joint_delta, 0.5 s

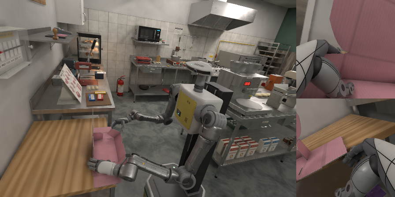R joints -9 19 -6 122 28 -43 62, 552 -251 -21, 43 76 -50, 87 -49 1, 61, tips 12 12 134, 25 90 135, 7 90 135, -11 90 131. L joints 17 11 -13 98 43 -30 26, 712 93 25, 36 -81 -47, -89 -16 -42, 43, tips 15 -27 132, 25 -88 135, 7 -86 135, -11 -80 131. Torso joints 648. Base. Camera 731 831 785, -33 -85 -40, -94 31 13

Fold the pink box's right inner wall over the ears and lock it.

R567597478573557466463510t499495500i500506500m500505500r500504500 L499502491479510520479513t497514502i500503500m500501500r500500500 T499 B500500500
